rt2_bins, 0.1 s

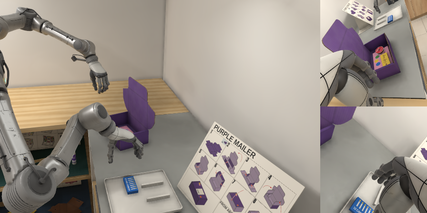R 491 -278 126, 0 1 -100, 100 -4 0, 92, tips 10 -3 134, 25 105 135, 7 105 135, -11 106 131. L 570 297 176, 0 0 -100, -31 95 0, 28, tips 15 -28 134, 25 -73 135, 7 -73 135, -11 -73 132. Base. Camera 130 -1231 817, 43 80 -43, 89 -46 3

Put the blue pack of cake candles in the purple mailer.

0 127 120 128 127 128 119 28 128 128 128 128 128 128 128 128 128 128 128 128 128 128 128 128 128 128 185 128 128 128 128 128 128 128 128 128 128 128 128 128 128 128
